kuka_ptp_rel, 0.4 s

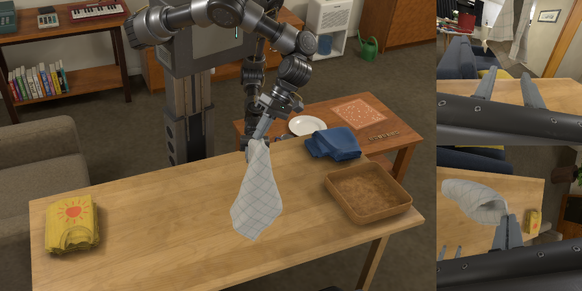R joints 122 -17 -140 76 -81 36 156, 565 -142 1251, 5 -59 -81, 6 -81 59, 2. L joints -16 4 -31 100 -5 8 -6, 411 -21 984, 81 -59 5, -59 -81 0, 41. Torso joints 923. Base. Camera 1330 -777 2037, -64 42 -64, 54 84 0

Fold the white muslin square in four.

R: PTP_REL {A1 -1.20, A2 -0.14, A3 -0.76, A4 -3.63, A5 -2.48, A6 3.76, A7 1.00}
R: GRIP(0.0)
L: PTP_REL {A1 0.43, A2 -0.68, A3 -0.39, A4 -2.56, A5 0.04, A6 3.71, A7 -0.58}
